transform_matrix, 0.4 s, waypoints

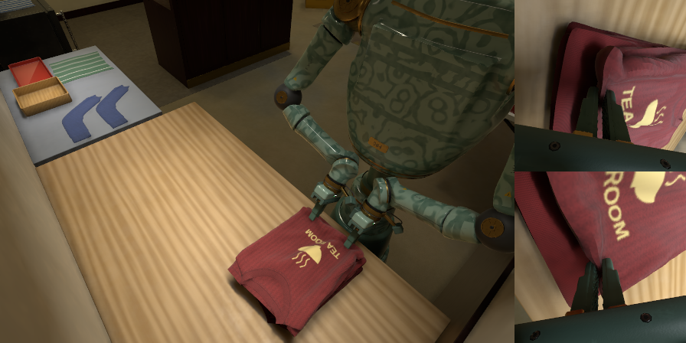R 281 -61 96, 51 -1 -86, 86 -5 51, 7. L 275 82 97, 49 -1 -87, 87 -4 49, 7. Base. Camera 815 260 949, -45 -52 -73, -76 65 0
right matrix: 0.046 0.862 0.505 0.281 0.999 -0.048 -0.010 -0.061 0.015 0.505 -0.863 0.096; gripper: 0.007
left matrix: 0.039 0.870 0.491 0.275 0.999 -0.039 -0.009 0.082 0.011 0.491 -0.871 0.097; gripper: 0.007
base: 0.000 0.000 0.000

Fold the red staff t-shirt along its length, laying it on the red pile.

right matrix: 0.047 0.862 0.505 0.277 0.999 -0.048 -0.011 -0.061 0.015 0.505 -0.863 0.093; gripper: 0.006
left matrix: 0.040 0.870 0.491 0.271 0.999 -0.040 -0.010 0.081 0.011 0.491 -0.871 0.094; gripper: 0.006
